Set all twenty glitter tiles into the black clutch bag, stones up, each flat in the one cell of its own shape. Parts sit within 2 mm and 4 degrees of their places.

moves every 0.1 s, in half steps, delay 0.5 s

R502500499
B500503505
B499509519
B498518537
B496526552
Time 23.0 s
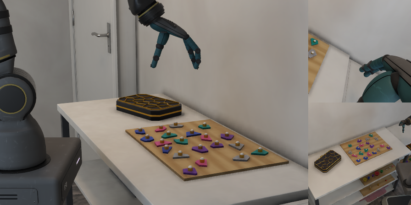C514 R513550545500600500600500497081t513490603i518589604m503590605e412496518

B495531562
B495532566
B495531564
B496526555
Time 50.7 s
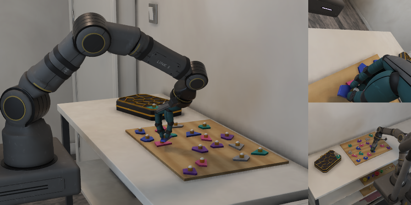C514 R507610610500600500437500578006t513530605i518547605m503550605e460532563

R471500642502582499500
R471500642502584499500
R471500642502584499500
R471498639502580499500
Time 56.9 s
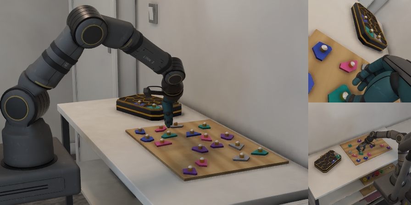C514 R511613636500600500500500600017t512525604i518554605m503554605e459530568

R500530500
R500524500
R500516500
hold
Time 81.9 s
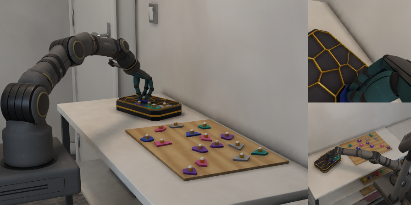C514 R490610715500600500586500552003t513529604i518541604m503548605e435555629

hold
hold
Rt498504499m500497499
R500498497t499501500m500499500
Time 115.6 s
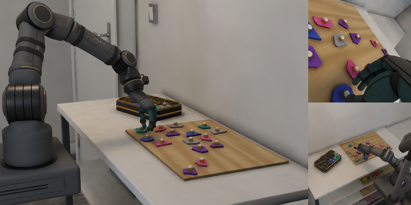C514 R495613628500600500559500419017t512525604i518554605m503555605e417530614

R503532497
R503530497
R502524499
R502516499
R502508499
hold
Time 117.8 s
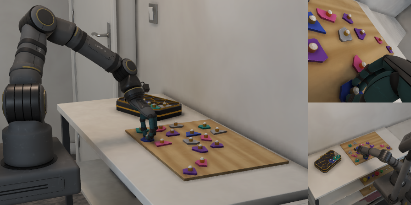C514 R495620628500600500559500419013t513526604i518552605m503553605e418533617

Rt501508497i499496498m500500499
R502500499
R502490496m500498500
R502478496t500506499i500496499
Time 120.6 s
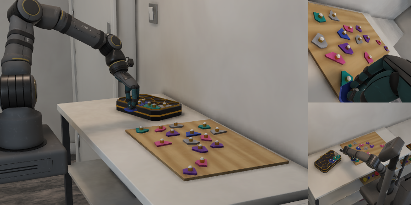C514 R479604669500600500559500419006t513530605i518547606m504549605e399526651

B500516500
hold
hold
hold
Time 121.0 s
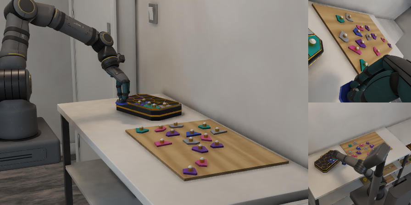C514 R471604687500600500559500419006t513530605i518547606m504549605e393526667

hold
R509500511500496500500
R519500521500490500500
R536500538500482500500
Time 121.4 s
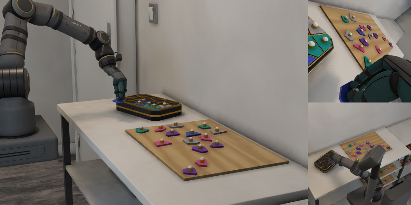C514 R470604692500600500559500419006t513530605i518547606m504549605e390526674

R550500555500476500500
R563500572500468500500
R572500583500464500500i500496498m500498499
R577500589502460499500
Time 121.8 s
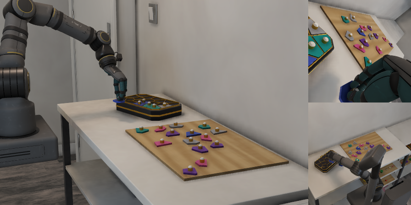C514 R470604693500600500559500420006t513530605i518547606m504549605e390527675

R579500591502460499500t500507498
R572502583502462499500
R563504572502468499500
R547510555503474500500
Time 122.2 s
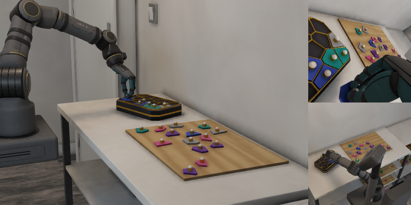C514 R478604702500600499570500429006t513530605i518547606m504549605e394530679

R533514538503482500500
hold
R509506508
hold
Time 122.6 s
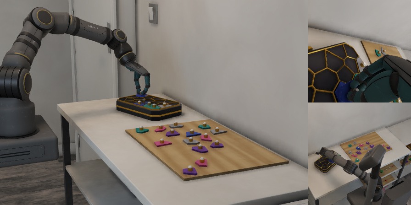C514 R491605718500600499585500447006t513530605i518547605m503550605e405540685

hold
hold
R502508499500496500500
R500516500500494500500
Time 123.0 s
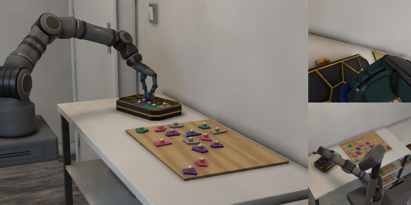C514 R495607723499600500589500454006t513530605i518547605m503550605e409543687

R500522500
R500522500500496500500
R502518499
R502514499
R500510497
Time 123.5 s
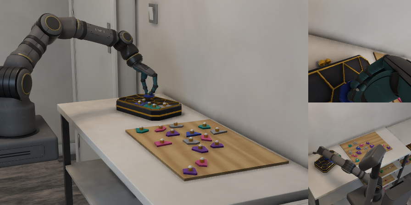C514 R496607723500600500589500455006t513530605i518547605m503550605e409543687

R499508498
hold
hold
R502500499
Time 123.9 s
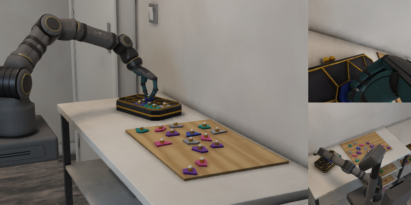C514 R495611724500600500590500457006t513530605i518547605m503550605e409544687

hold
hold
Rt500503499i500498500m500499500
R502498499t501500500i500500501m500499500
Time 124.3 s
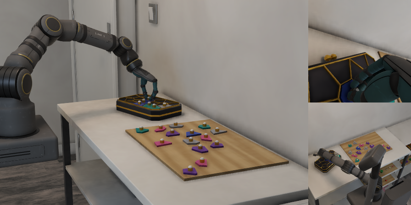C514 R495612723500600500590500457006t513530605i518547605m503550605e409544688

Rt500499500i500501500m500501500
Rt500498500i500502500m500502500
Rt500498500i500503499m500503500
R502496499t500497500i500503500m500503500
R500484497t500497500i500504500m500503500
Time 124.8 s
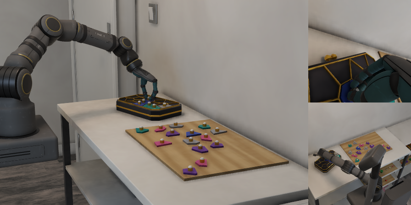C514 R495612724500600500590500457007t513530605i518548606m503550605e409544688

R502468496t500497500m500501500
R505458483
R512458464500502500500i500501500
R520470435500504500500
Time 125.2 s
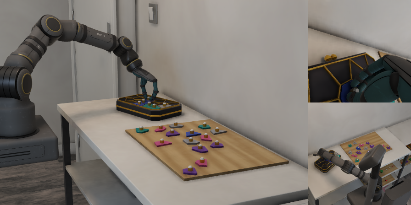C514 R495612724500600500590500457012t513527605i518550605m503553605e410544688

R530482409500506500500
R538492385500506500500
R544496367500508500500i499501500
R545498355500508500500
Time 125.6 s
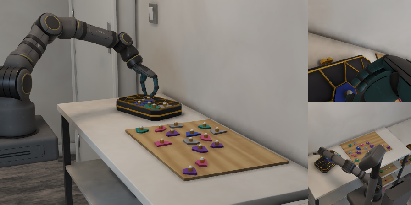C514 R496607722500600500590500457016t513525605i518553605m503554605e409541686

R545500353500508500500
R545500353500508500500
R547500351500508500500
R547498351500508500500
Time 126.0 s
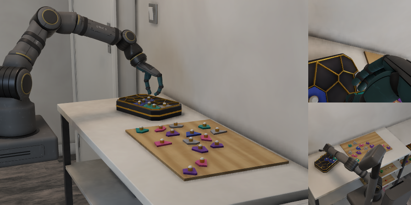C514 R502604705500600500589500454017t513525605i518554605m503554605e410535680

R545498353499508498500
R545498353499508498500
R545500353499508498500
R547500351500508500500
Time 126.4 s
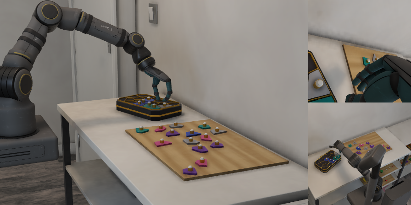C514 R509604681500600500587500450017t513525605i517554605m503554605e414531673

R547500351500508500500
R547500351500508500500
R548502353500508500500
R547514351500508500500
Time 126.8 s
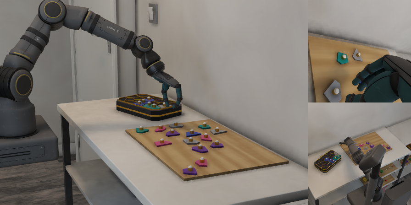C514 R517604657500600500584500446017t513525605i517554605m503554605e420529666

R545530355500508500500
R540540368499506498500
R535540387499506498500
R526534415
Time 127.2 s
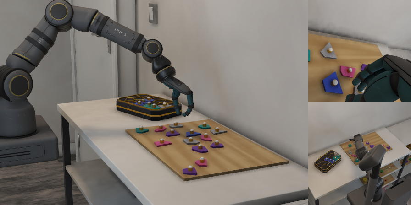C514 R525605633500600500582500443017t513525605i517554605m503554605e429531656

R519526441
R510516468
R505508483
hold
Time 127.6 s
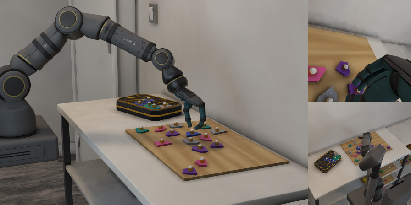C514 R532610611499600500580500439017t513525605i517554605m503554605e439536646

hold
hold
hold
hold
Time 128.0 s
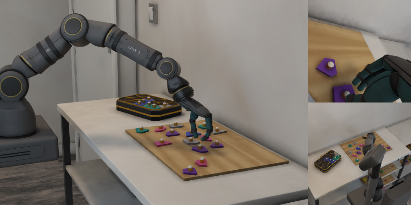C514 R534613603500600500579500439017t513525605i517554605m503554605e442540642

R500498503
hold
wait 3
R500512500
R500524500
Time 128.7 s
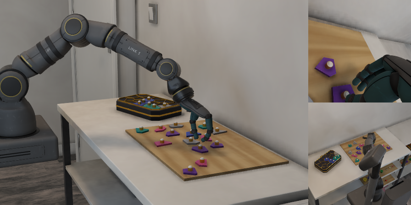C514 R534613603500600500579500439017t513525605i517554605m503554605e442540642

R500532500
R499530498
R499524498
R500516500
hold
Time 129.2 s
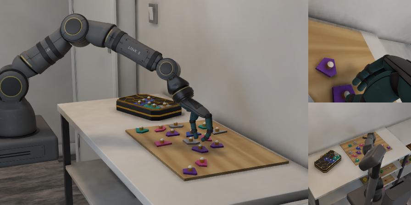C514 R534614603500600500579500439017t513525605i517554605m503554605e443540642

R500504500
hold
hold
hold
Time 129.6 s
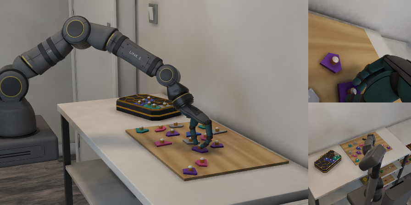C514 R534619603500600500579500439017t513525605i517554605m503554605e444542642

Rt500503500i500497500m500497500
Rt500506500i500494500m500495500
R502500499m500495500
Rt500506500i500494500m500495500
Rt500506500i500499500m500495500
R500500500t500504499i500497499m500499500
Rt500508497i500495498m500498499
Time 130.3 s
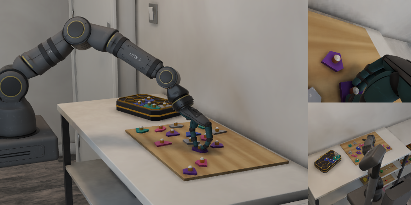C514 R534620603500600500579500439015t513525605i517553606m503553605e444542642

Ri500494498m500498498
Rt500510497i500493498m500496498
R500490500
R500478503
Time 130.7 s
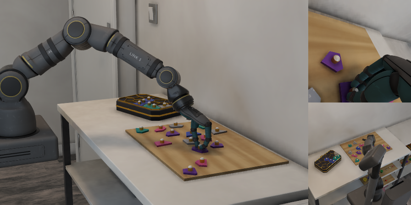C514 R534620603500600500579500439007t513529605i517549606m503549606e444542642

R497462515500494500500
R491450533500488500500
R481438562500476500500
R474434588500466500500
R467444614500454500500
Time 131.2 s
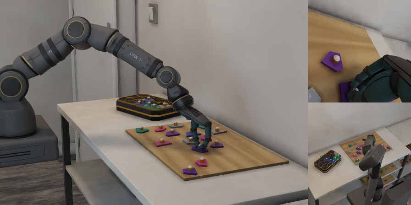C514 R534619603500600500579500439006t513530605i518548606m503548605e444542642

R462460631501448502500
R458478642501442502500
R458488645501442502500
R457496648501440502500
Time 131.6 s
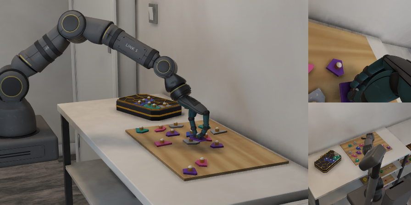C514 R531609611500600500585500448005t513530605i518548606m503549606e437534644

R457498648500442500500
R457500648500440500500
R457500648501442502500
R458500645501442502500
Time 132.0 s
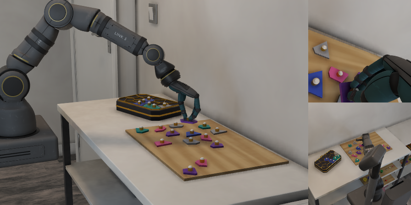C514 R525604634500600500597500476005t513530605i518548606m503549606e427526645

R458498645501442502500
R458498645501440502500
R457498648501440502500
R459500646503440500500t502509497m501495498
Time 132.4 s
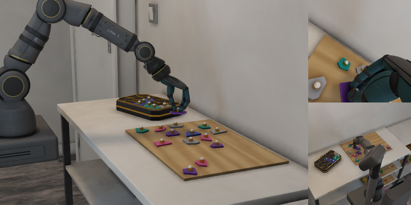C514 R518604658500600499600500510005t513530605i518548606m503549606e422523645

R457500648503442500500
R458500645502442499500
R456500646500442500500
R458500645500442500500t500508498
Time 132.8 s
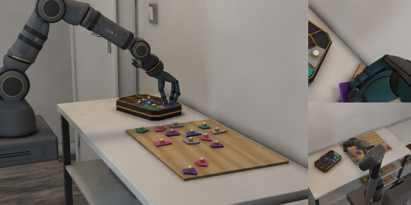C514 R511604682500600499591500542005t513530605i518548606m503549606e422523645

R459498644501442502500i499495499m500496499
R463500630503448500500
R467504612503454500500t500509497i499494498
R474510583503466500500m501496498
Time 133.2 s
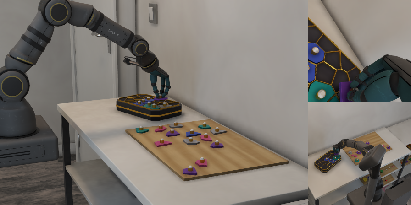C514 R504604706500600499572500569005t514530605i518548606m503548605e426526648

R482514558502476499500t500508497i500495498
R491512530t500507498i500496499
R496506514500494500500m500497499
hold
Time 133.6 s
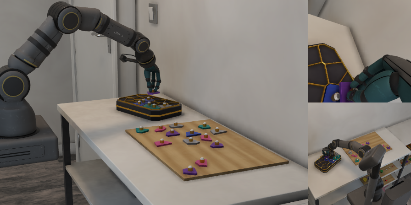C514 R497604728500600499548501588005t514530605i518548606m503548606e432532655

hold
hold
hold
hold
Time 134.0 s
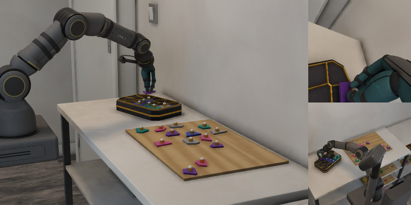C514 R495606736500600500538500592006t514529605i518547606m504548606e434536658

hold
R500500497
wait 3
R500506497500496500500
R500516497500492500500
R500522497500490500500
R500522497
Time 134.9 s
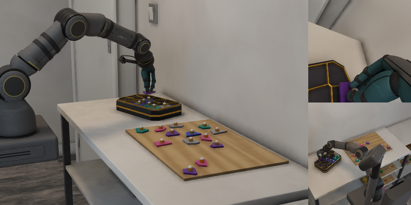C514 R495607736500600500538500593006t514530605i518547606m503548606e435536658

R500518497
R500516497
R502512499
R502508499
hold
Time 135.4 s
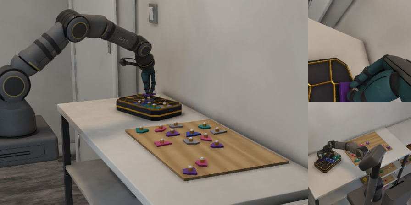C514 R495610736500600500534500594006t514530605i518547606m503548606e436538657

hold
hold
hold
Rt499507498
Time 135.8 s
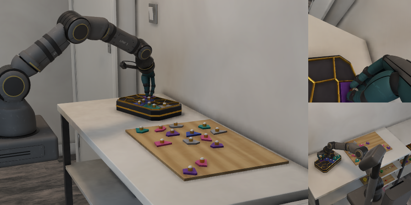C514 R495612735500600500533500594006t514530605i518547606m503548606e437539657

Rt500503499i500498499m500499499
R500498500t500499500i500501500m500501500
hold
Rt500498500i500502500m500502500
Rt500498500i500502500m500502500
R500496497t500497500i500504500m500504500
R500484497t500495500i500506500m500505500
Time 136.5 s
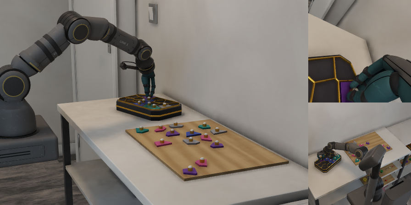C514 R495612735500600500533500594007t513529605i518548606m503548606e437539657

R501468494t500497499
R505458483t500499499i500503499
R511458463
R520470432500502500500i499500500
R527482406500504500500m500499499
R534492377500504500500t499500500
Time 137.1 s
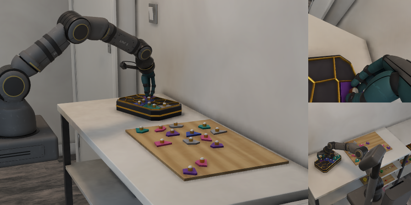C514 R495611735500600500533500594017t513524605i518553606m503553606e436538657

R539496360501506502500
R542498348501506502500e492480429
R544498344500506500500
R544500344500506500500
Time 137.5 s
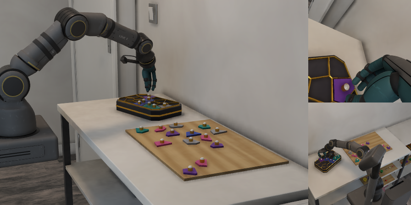C514 R497605729500600500534500594018t513524604i518555605m503555606e435534651

R545500343498506501500
R545500343498506501500
R545500343498506501500
R544500344500506500500
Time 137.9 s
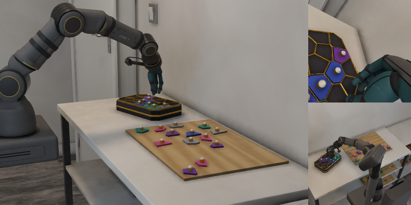C514 R503604706500600501537499593018t513524604i517555606m503554605e434531639

R544500344500506500500
R544500344500506500500
R544504344500506500500
R544516344498506501500
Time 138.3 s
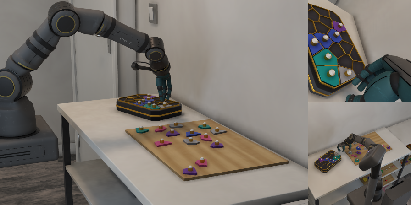C514 R511604680500600500540500592018t512524604i517555606m503554605e434531629

R543532347498506501500
R539540360
R534542380500504500500
R525534410499504498500
